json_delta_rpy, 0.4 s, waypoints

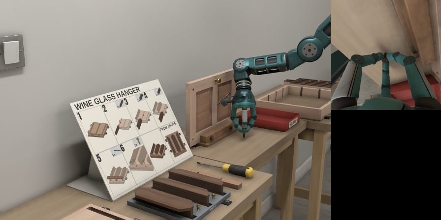R 98 441 41, -2 -3 -100, 100 5 -2, 10, tips 0 -15 150, 9 5 151, -12 7 152. Base. Camera -1587 497 574, 95 14 -26, 15 -99 -1

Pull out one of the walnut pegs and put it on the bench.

{"arm": {"position": {"x": 0.2, "y": 0.2, "z": -5.2}, "rotation": {"roll": -0.1, "pitch": 0.2, "yaw": -0.1}, "grip": 0.00, "thumb": {"thumb_x": 0.0, "thumb_y": 2.9, "thumb_z": -1.6}, "index": {"index_x": -8.6, "index_y": -2.3, "index_z": -4.1}, "middle": {"middle_x": 10.8, "middle_y": -4.6, "middle_z": -5.1}}, "base": {"forward": 0.1, "left": 0.0, "turn_left": -0.1}}
